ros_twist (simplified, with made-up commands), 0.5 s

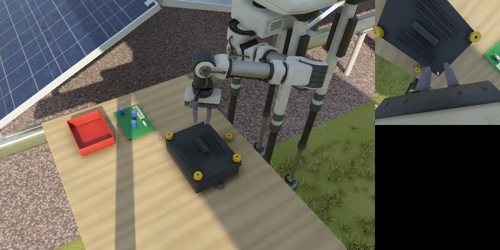R 575 220 129, 0 0 -100, 78 -63 0, 32. Base. Camera 1036 902 914, -36 -61 -70, -86 51 0

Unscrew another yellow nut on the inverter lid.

twist: {linear: {x: 0.190, y: -0.052, z: -0.007}, angular: {x: 0.00, y: 0.01, z: -1.62}}
gripper: {position: 0.032}
cmd_vel: {linear: {x: 0.000, y: 0.000}, angular: {z: 0.000}}
